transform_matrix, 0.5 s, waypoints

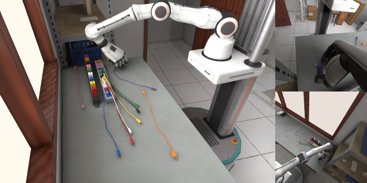R 597 -325 14, -9 -36 -93, -80 59 -15, 12, tips 24 43 154, 25 91 156, 9 62 105, -14 57 94, -30 55 84. Base. Camera 825 821 651, -25 -76 -61, -95 31 0
matrix: -0.600 -0.795 -0.090 0.597 -0.724 0.587 -0.362 -0.325 0.341 -0.152 -0.928 0.014; gripper: 0.012; thumb: 0.024 0.043 0.154; index: 0.025 0.091 0.156; middle: 0.009 0.062 0.105; ring: -0.014 0.057 0.094; little: -0.030 0.055 0.084
base: 0.000 0.000 0.000

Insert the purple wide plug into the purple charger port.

matrix: -0.603 -0.793 -0.085 0.596 -0.722 0.588 -0.364 -0.326 0.339 -0.158 -0.927 0.002; index: 0.024 0.090 0.156; little: -0.029 0.055 0.084
